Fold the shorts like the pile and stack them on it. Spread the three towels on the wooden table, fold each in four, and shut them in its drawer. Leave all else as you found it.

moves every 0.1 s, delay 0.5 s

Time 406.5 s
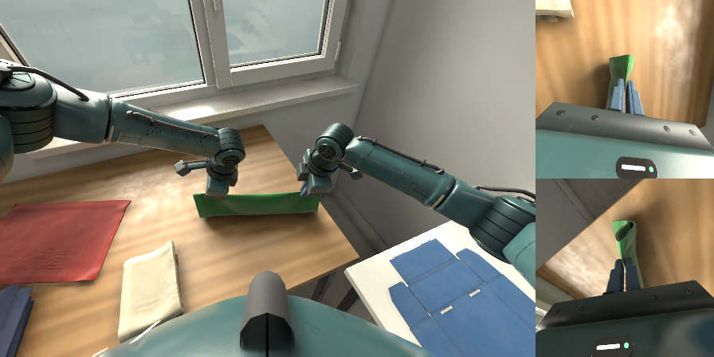C546 R526624355484596524503524403006e592574294 L461624353464590523497475597005e426533310 E500546

R500511487509500501500 L501511487509500501500e503513500
R500511488509500500500 L500511487509500501500e499519498
R500511488509500500500 L500511488508500500500e496524496
R500510487508500500500 L500511489508499500500
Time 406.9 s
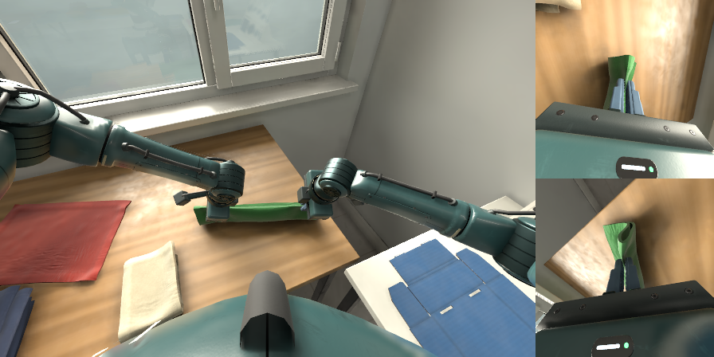C546 R526631348484589542503543410006e600580285 L461631345464584540497457590005e422541309 E500546

R500510488507500501500 L500510489508499501500
R500510488507500501500 L500510488508500501500e502518497
R501509488508500500500 L500509488507500500500e498523494
R500508489507500500500 L500509489507500500500e500519495
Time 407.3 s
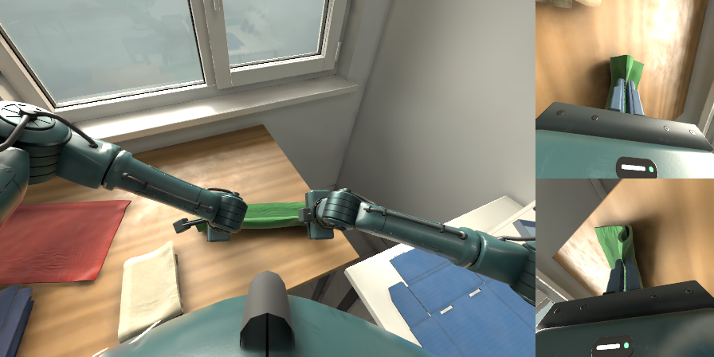C546 R526636343483583552503554416006e602583280 L461635340463578550498445584005e422547309 E500546

R500508490506500500500 L500508491506500501500e504514497
R501505494504500500500 L500505494504500501500
hold
L500500500
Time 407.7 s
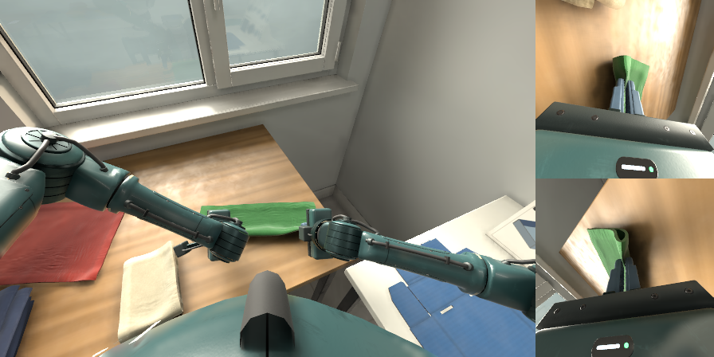C546 R526640337482577562502563422006e604587273 L461640335463572559498436577005e422555307 E500546

hold
R500500501500500500507 L500499501500500500507
R500498503 L500497503499500500500
R499496505500500500515 L500496504499500500515
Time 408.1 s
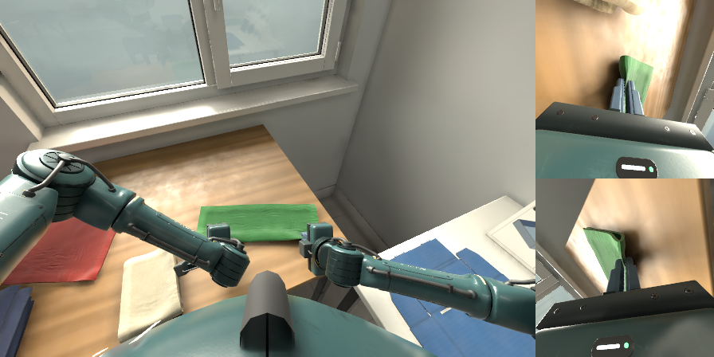C546 R526643333482571568502570428006e605590268 L461643331462566565498429571005e423562306 E500546

R500496505 L499496504
R500497504500500500505 L499497504500500500505
R500498502
hold
L500500500
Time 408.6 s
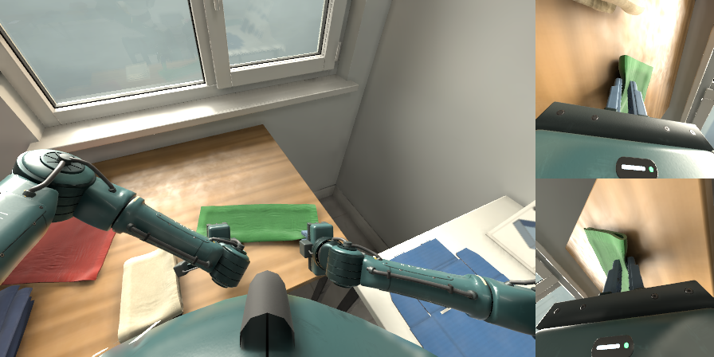C546 R526643334482571569502570429013e605590269 L461643332462566565498430571012e423561306 E500546

R500500499 L500500499
R501499495 L500499494
R501498489 L501498489
R500496486 L501496486
